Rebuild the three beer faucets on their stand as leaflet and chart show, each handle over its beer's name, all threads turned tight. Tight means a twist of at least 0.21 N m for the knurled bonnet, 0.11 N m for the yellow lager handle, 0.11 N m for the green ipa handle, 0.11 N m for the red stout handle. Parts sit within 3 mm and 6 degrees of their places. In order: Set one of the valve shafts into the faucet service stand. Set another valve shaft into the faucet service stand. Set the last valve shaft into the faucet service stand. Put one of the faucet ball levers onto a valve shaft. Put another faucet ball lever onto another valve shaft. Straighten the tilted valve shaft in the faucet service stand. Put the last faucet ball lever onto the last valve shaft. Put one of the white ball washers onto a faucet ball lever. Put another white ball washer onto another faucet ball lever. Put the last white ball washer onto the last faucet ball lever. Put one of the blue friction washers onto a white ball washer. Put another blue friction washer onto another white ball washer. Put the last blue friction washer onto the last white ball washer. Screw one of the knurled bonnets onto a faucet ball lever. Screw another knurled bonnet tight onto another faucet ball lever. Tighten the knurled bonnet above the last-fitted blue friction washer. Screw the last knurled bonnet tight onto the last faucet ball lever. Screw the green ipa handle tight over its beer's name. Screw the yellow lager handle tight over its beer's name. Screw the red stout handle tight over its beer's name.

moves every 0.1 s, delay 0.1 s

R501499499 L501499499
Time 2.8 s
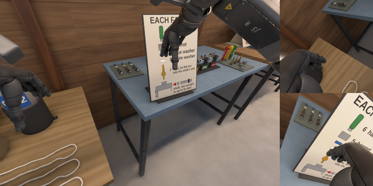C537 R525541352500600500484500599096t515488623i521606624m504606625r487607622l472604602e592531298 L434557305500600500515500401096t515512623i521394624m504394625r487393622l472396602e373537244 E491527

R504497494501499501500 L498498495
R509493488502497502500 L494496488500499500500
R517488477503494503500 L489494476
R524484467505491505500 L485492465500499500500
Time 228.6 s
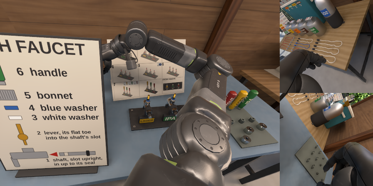C542 R459572357473591533405481476012t515527624i515566625m506543574r490541566l479539560e568555347 L401551208500600500586500449096t515512623i521394624m504394625r487393622l472396602e402551137 E441539

R445509519504504500500e450492519
R445510520504504499500e449491515
R447510522504503499500e449491511
R447512523504503499500
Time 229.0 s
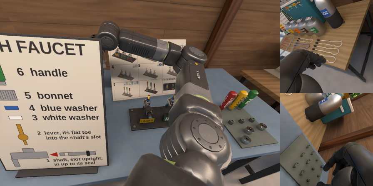C542 R437576364476589538404483480012t515527624i515566625m506543574r490541566l479539560e548552355 L401551208500600500586500449096t515512623i521394624m504394625r487393622l472396602e402551137 E441539

R448515525505503499500
R450516526505503498500
R451518528505503498500
R453519529505503498500
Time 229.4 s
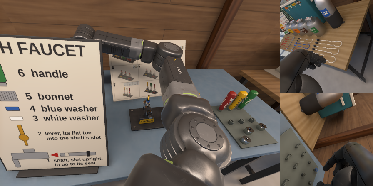C542 R416582374480588543403486483012t515527624i515566625m506543574r490541566l479539560e526551357 L401552208500600500586500449096t515512623i521394624m504394625r487393622l472396602e402551136 E441539

R455522531505503498500e447504492
R458523532505503498500
R461527533505503498500
R465531533505502498500
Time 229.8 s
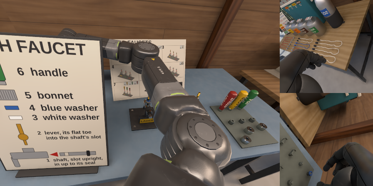C542 R398590385484586548402490486012t515527624i515566625m506543574r490541566l479539560e506552354 L401551208500600500586500449096t515512623i521394624m504394625r487393622l472396602e402551137 E441539

R473533529504502498500
R483532521504502499500
R492524513
R498512507
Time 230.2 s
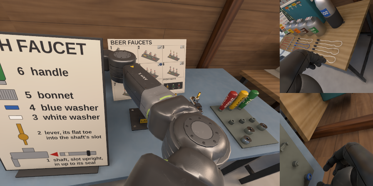C542 R386602396488585552401493488012t515527624i515566625m506543574r490541566l479539560e488559345 L401551208500600500586500449096t515512623i521394624m504394625r487393622l472396602e403551137 E441539

R501502503
R502499500501501500500
hold
hold
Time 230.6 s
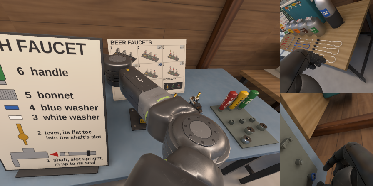C542 R385606398488584553401493489012t515527624i515566625m506543574r490541566l479539560e485561344 L401551208500600500586500449096t515512623i521394624m504394625r487393622l472396602e402551137 E441539

R503505500
R504510499
R504514499
R502512500
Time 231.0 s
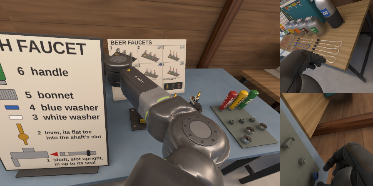C542 R386608398489584554401493490012t515527624i515566625m506543574r490541566l479539560e486562345 L401551208500600500586500449096t515512623i521394624m504394625r487393622l472396602e402551137 E441539

R502509500
hold
hold
Rt500503500i500497500
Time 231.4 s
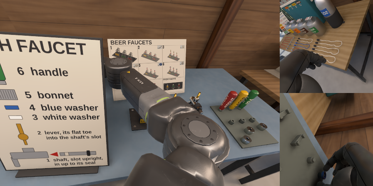C542 R386612398488584554401493489012t515527624i515566625m506543574r490541566l479539560e486564344 L401551208500600500586500449096t515512623i521394624m504394625r487393622l472396602e402551137 E441539

Rt500505500i500495500
Rt500505500i500495500
Rt500505500i500495500
Rt500504500i501494500
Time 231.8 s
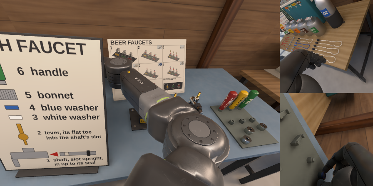C542 R386612398488584554401493489005t515532624i515562626m506543574r490541566l479539560e486564344 L401551208500600500586500449096t515512623i521394624m504394625r487393622l472396602e402551137 E441539

Rt500504500i500499500
Rt500502499i501496499
Rt500507498i501492497m500500498r500500498l500500498
Rt501510496i502487495m500500497r500500497
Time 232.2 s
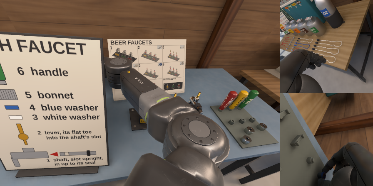C542 R386612398488584554401493489003t515534625i516561626m506544574r490541566l479539560e486564344 L401551208500600500586500449096t515512623i521394624m504394625r487393622l472396602e402551137 E441539

Rt501511497m500500497l500500497
Ri502488496m500500497r500500497
Rt501511497m500500497r499500497l501500498
Rm500500497l501501498
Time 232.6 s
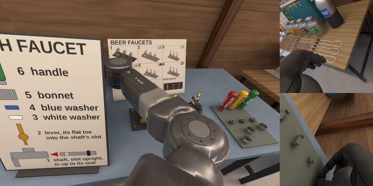C542 R386612398488584554401493489002t515535624i516560625m507544570r491541562l479539557e486564344 L401551208500600500586500449096t515512623i521394624m504394625r487393622l472396602e403551137 E441539

Rm500500497r500500497l501501498
Rm500500497l500500498
Rm500500497r500501497l500500498
R501494499
R501486499t502510496m500500497r500501498l500501498
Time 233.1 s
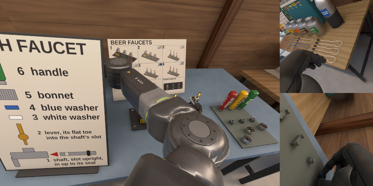C542 R386612398488584554401493489002t515535624i516560625m507544566r490541559l479540554e486564344 L401551208500600500586500449096t515512623i521394624m504394625r487393622l472396602e403551137 E441539

R505475497500498500500e509485505
R513466491500496500500
R523462485500495500500t501511497m500501499r499501499l500501499
R532463478500493500500
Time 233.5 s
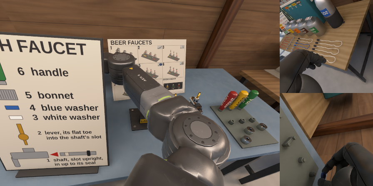C542 R388604396487584553401493487002t516535624i516559625m507544563r490542557l479541552e490559347 L401551208500600500586500449096t515512623i521394624m504394625r487393622l472396602e403551137 E441539

R537465474500491500500
R539466471500489499500
R537465471499488499500
R535464470499486499500e540486506
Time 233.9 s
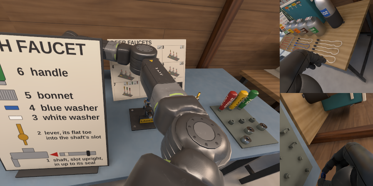C542 R401590387481583552403493476003t515535624i516559625m507545563r490542556l478542551e509553354 L401551208500600500586500449096t515512623i521394624m504394625r487393622l472396602e402551136 E441539

R533461471499484499500e534488504
R530458472499483499500e528489502
R529458472499481500500
R527457472499481500500
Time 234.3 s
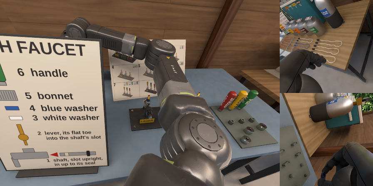C542 R413575376472583547410494457003t515535624i516559625m507545563r490542556l478542551e523549357 L401551208500600500586500449096t515512623i521394624m504394625r487393622l472396602e402551137 E441539

R525464476499483500500
R521474481499487500500
R515486488499491500500
R507493494
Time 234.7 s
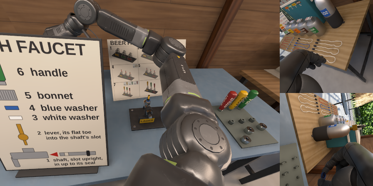C542 R423562366461583539422493438003t515535624i516559625m507545563r490542556l478542551e531547357 L401551208500600500586500449096t515512623i521394624m504394625r487393622l472396602e402551137 E441539

hold
R500499499500500500500
hold
hold
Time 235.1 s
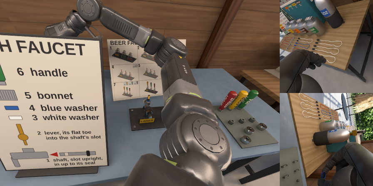C542 R424560365460584538424493435003t515535624i516559625m507545563r490542556l478542551e532547356 L401551208500600500586500449096t515512623i521394624m504394625r487393622l472396602e402551137 E441539

hold
hold
R501499499
R502499499
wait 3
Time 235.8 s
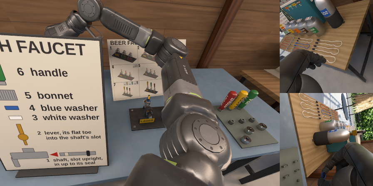C542 R425560365460584538424493435003t515535624i516559625m507545563r490542556l478542551e532547357 L401551208500600500586500449096t515512623i521394624m504394625r487393622l472396602e402551137 E441539

R501498499
R501494498e499500500 L501495499e501496499
R501487498e497499500 L502488498e503489499
R501480498e495495499 L502481498e504483499
R502474499e494491498 L502476499e503479500
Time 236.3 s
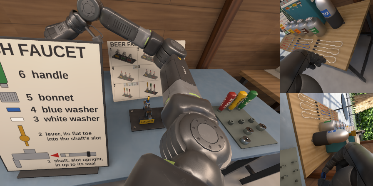C542 R424559365460583537424493435003t515535624i516559625m507545563r490542556l478542551e531550357 L400550208500600500586500449096t515512623i521394624m504394625r487393622l472396602e401552137 E441539

R502471500e493489498 L501472499e502479503
R501473500e493488497 L501473499500500501500e501478503
R500477500e496486497 L500476500e502480501
R499478499501500500500e496484497 L500478500e503479500
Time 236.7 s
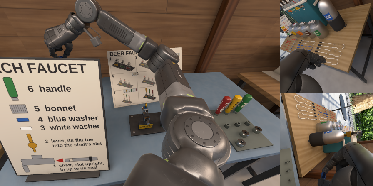C541 R420558367460584537424493435003t515535624i516559625m507545563r490542556l478542551e524555358 L397549210499600500586501449096t515512623i521394624m504394625r487393622l472396602e399552140 E441539

R500475499e496483497 L500475500e503477500
R500474499e496482497 L500475499e503477500
R500475500e496482497 L500475499e502477500
R500479500e496484498 L500479500e503480500
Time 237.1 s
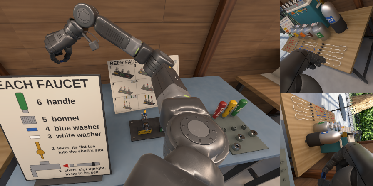C540 R417559369459583538425493435003t515535624i516559625m507545563r490542556l478542551e519558359 L393550212499600500586501449096t515512623i521394624m504394625r487393622l472396602e397554142 E441539

R500480499e496486498 L500479500e502481500
R500481499e496487498 L500481500e501482501
R500480500e496486498 L500480499e501482500
R500481500e495487498 L501481499500500499500e501481500
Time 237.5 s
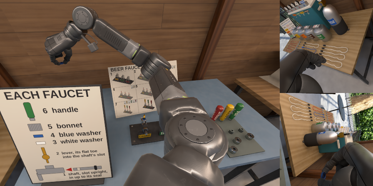C540 R415560370459583538425493435003t515535624i516559625m507545563r490542556l478542551e516560359 L391550213499600500586501449096t515512623i521394624m504394625r487393622l472396602e396554143 E441539

R501481500e495488498 L501481499e501481499
R501483500e495489498 L501483500e502481498
R501487499499500500500e496493498 L500487500e502485497
R500494499e495500498
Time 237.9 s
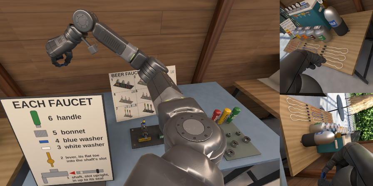C540 R414561371459583538425493435003t515535624i516559625m507545563r490542556l478542551e513564359 L391552214500600500586500449096t515512623i521394624m504394625r487393622l472396602e395555143 E441539

hold
hold
hold
hold
hold
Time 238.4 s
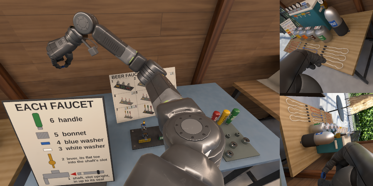C540 R414562371459584537425492435003t515535624i516559625m507545563r490542556l478542551e512566358 L390553214500600500586500449096t515512623i521394624m504394625r487393622l472396602e396555143 E441539

B497498496
Ri502490497r500501499 B490493485
B480487470
B469480455
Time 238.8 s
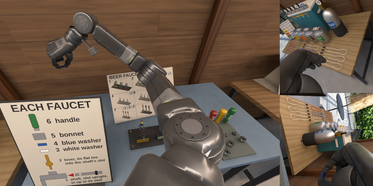C540 R414563370460584537425493435003t515535624i516560625m507545563r490543556l478542551e511566359 L391554214501600500586499449096t515512623i521394624m504394625r487393622l472396602e398555142 E441539

B460475442
B453471432
B450470427
B449469425
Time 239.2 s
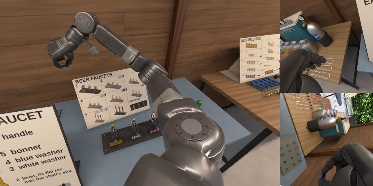C540 R415562370459584537424492435002t515535624i516560626m507545563r490543556l478542551e507566358 L391553214500600500586500449096t515512623i521394624m504394625r487393622l472396602e395554139 E441539

B449470426
B453472431
B458475438
B466479449
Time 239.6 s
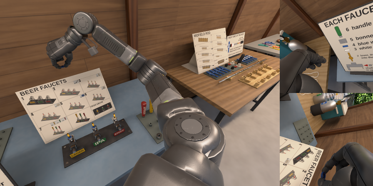C540 R414562370459584537425492435002t515535624i516560626m507545563r490543556l478542551e506566358 L390553214500600500586500449096t515512623i521394624m504394625r487393622l472396602e394555140 E441539

B475484463
B486490479
hold
Rt502511496
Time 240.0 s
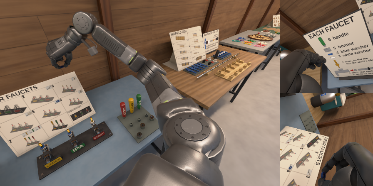C540 R413562370459583537425492435002t515535624i516560626m507545563r490543556l478542551e509566358 L390552213500600500586500449096t515512623i521394624m504394625r487393622l472396602e393555142 E441539

hold
hold
hold
hold
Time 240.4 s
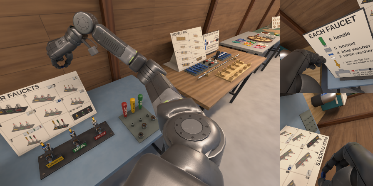C540 R414563371460584537425493435002t516535624i516560626m507545563r490543556l478542551e513566359 L390553214500600500586500449096t515512623i521394624m504394625r487393622l472396602e396555143 E441539

hold
hold
hold
hold
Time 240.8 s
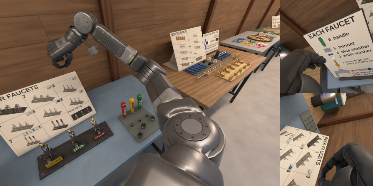C540 R414562371459584537425492435002t516535624i516560626m507545563r490543556l478542551e511566358 L390553214500600500586500449096t515512623i521394624m504394625r487393622l472396602e395554143 E441539

hold
E507501
E528504
E560508
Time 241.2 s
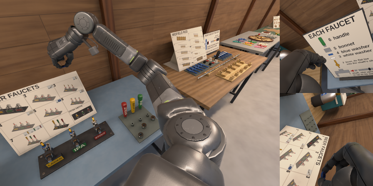C540 R416562372460584538424492436002t516535624i516560626m507545563r490543556l478542551e513566358 L390553215500600500586500448096t515512623i521394624m504394625r487393622l472396602e395554144 E442539

E594512
E621515
E634516
E630516
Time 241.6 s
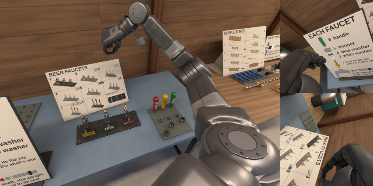C542 R475561393477584550405492469002t516535624i516560626m507545563r490543556l478542551e561565344 L393552257500600500560500420096t515512623i521394624m504394625r487393622l472396602e371553189 E463542

E609514
E575510
hold
hold
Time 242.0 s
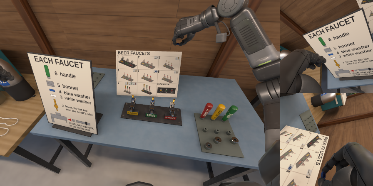C546 R548560388500584555401492512002t516535624i516560626m507545563r490543556l478542551e605563308 L416551300500600500520500402096t515512623i521394624m504394625r487393622l472396602e367552249 E489545

hold
hold
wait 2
R500500498
R500507494
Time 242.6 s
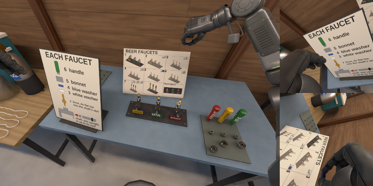C546 R554560387502584555401492515002t516535624i516560626m507545563r490543556l478542551e607563304 L419551303500600500517500401096t515512623i521394624m504394625r487393622l472396602e368552253 E491545

R500517488501499500500
R499530480
R499538473501499499500
R498543469501499499500
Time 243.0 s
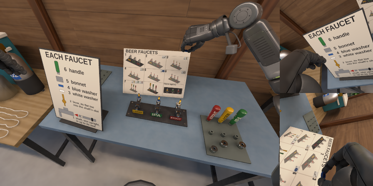C546 R553569381502583556401493515002t516535624i516560626m507545563r490543556l478542551e611567300 L419551303500600500517500401096t515512623i521394624m504394625r487393622l472396602e368552253 E491545

R497543467
R496543465500499500500
R497542464t502510497i501488496
R497542463499500500500
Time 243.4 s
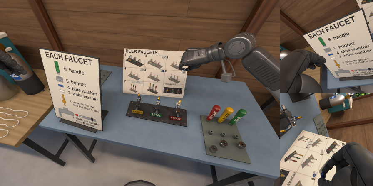C546 R552586369502582557401493514002t516535624i516560626m507545563r490543556l478542551e621572287 L419550303500600500517500401096t515512623i521394624m504394625r487393622l472396602e368552253 E491545

R497543464498501500500
R498544467498501501500
R499544472
R499539481499500500500
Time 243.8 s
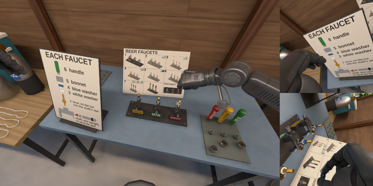C546 R551604355503583555401493515002t517535624i516560625m507545563r490543556l478542551e628570274 L419550303500600500517500401096t515512623i521394624m504394625r487393622l472396602e368552254 E491545

R499532490499500500500
R500519496t500510497
hold
R500500500
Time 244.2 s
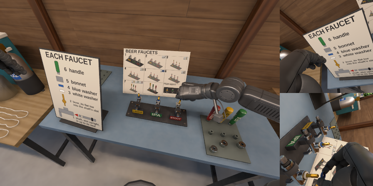C546 R551615351502584555401493515002t517535624i516560625m507545563r490543556l478542551e630570270 L419550303500600500517500401096t515512623i521394624m504394625r487393622l472396602e368552254 E491545

hold
hold
hold
R500500500500500498500
R500501500500500495500
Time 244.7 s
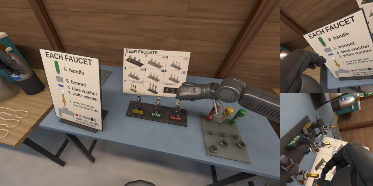C546 R551615351503584554401493515002t517535624i516560625m507545563r490543556l478542551e630570270 L419550303500600500517500401096t515512623i521394624m504394625r487393622l472396602e368552254 E491545

R499503499500500495500t499511497
R499505499500500497500
R500508500
R500510500500500499500
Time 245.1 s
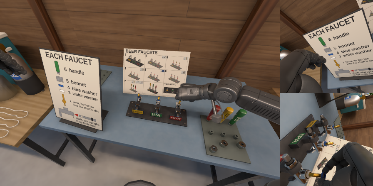C546 R551616351507584554401498515002t515535624i516560625m507545563r490543556l478542551e629571271 L419550303500600500517500401096t515512623i521394624m504394625r487393622l472396602e368552254 E491545

R500511500
R500512499
R500513500
R499513500t501508497i501491497
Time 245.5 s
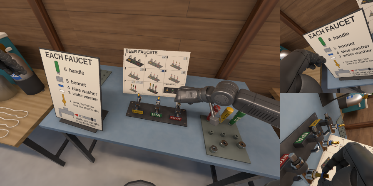C546 R552621351508584554401499515002t515535624i516560625m507545563r490543556l478542551e629573271 L419550303500600500517500401096t515512623i521394624m504394625r487393622l472396602e368552254 E491545

R499508500t500503499i500497499
Rt500499500i500501500
Rt500499500i500502500
Rt500498500i500502500
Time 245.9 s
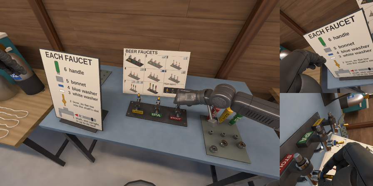C546 R551624351507584554401499515005t515533624i515561626m507545563r490543556l478542551e628574271 L419550303500600500517500401096t515512623i521394624m504394625r487393622l472396602e368552254 E491545

Rt500498500i499502500
Rt500495500i499505500m500500502r500499501l500499501
Ri500504500r500499502
Rm500499507r500498506l501498505
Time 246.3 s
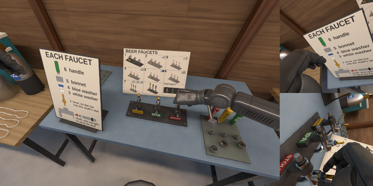C546 R551624351507584554401499515010t514530624i515565626m507545564r490542556l478541551e628574271 L419550303500600500517500401096t515512623i521394624m504394625r487393622l472396602e368552254 E491545

Rm500499504r500499504l501499503
Rm499499506l501499505
Rm499500505r500498503l500499504
Rm500500505r500498504l500499504
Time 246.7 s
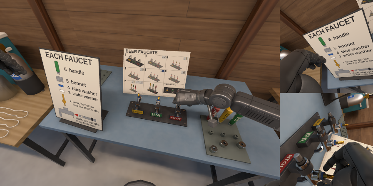C546 R551624351507584554401499515012t514528624i515567626m506543570r490541561l479539556e628574271 L419550303500600500517500401096t515512623i521394624m504394625r487393622l472396602e368552254 E491545

Rm500500502
Rm500500501r500500502
Rm500500501r500501501
R500494499r500501501
R500484499r500501501
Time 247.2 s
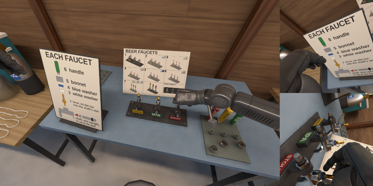C546 R551624351507584554401499515012t514528624i515567626m506543574r490540565l478539559e628574271 L419550303500600500517500401096t515512623i521394624m504394625r487393622l472396602e368552254 E491545

R501474500499501500500
R502468500498501501500
R511466497494502502500
R525464494489504503500
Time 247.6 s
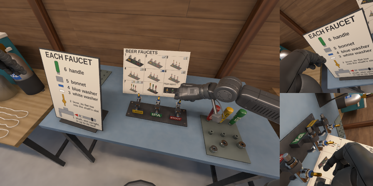C546 R552614351507585553401499516012t514528624i515567626m506543574r490540566l478539559e629571271 L419550303500600500517500401096t515512623i521394624m504394625r487393622l472396602e368552254 E491545

R536465488484506504500
R540469483482507504500
R542473478481508505500
R542477473481509505500
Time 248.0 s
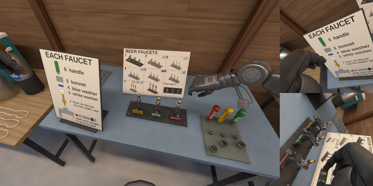C546 R566602345506594533403498524012t514528624i515567626m506543574r490540566l478539559e632560266 L419550303500600500517500401096t515512623i521394624m504394625r487393622l472396602e368552254 E491545

R540481468482510505500e505460466
R538485462483510504500e502460462
R531489464485509504500e499466466
R523494471488507504500
